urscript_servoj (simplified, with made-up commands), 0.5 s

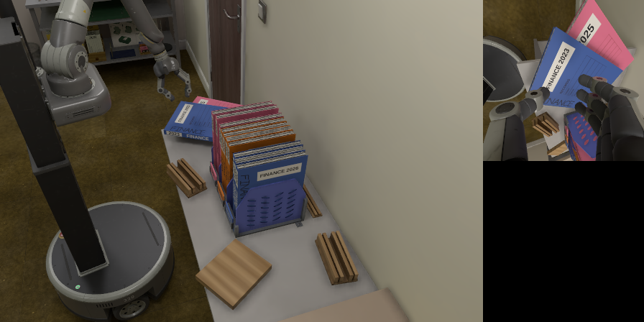R joints -46 40 -16 124 -44 21 83, 494 148 179, 24 -27 -93, 91 -26 31, 50, tips 0 -38 175, 30 35 178, 0 35 178, -30 35 178. Torso joints 867. Base. Camera -17 -1356 1181, 36 65 -67, 88 -48 1
servoj([-0.7984, 0.7036, -0.2778, 2.1581, -0.7655, 0.3604, 1.4509])
rq_move(171)
set_thumb([0.000, -0.038, 0.175])
set_index([0.030, 0.035, 0.178])
set_middle([0.000, 0.035, 0.178])
set_ring([-0.030, 0.035, 0.178])
set_torso([0.867])
set_base([0.000, 0.000, 0.0000])

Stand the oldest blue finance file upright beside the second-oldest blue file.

servoj([-1.2681, 0.9523, -0.5395, 2.1438, -0.7244, 0.3039, 1.9676])
set_index([0.030, 0.036, 0.178])
set_middle([0.000, 0.036, 0.178])
set_torso([0.868])
set_base([0.000, 0.000, -0.0002])
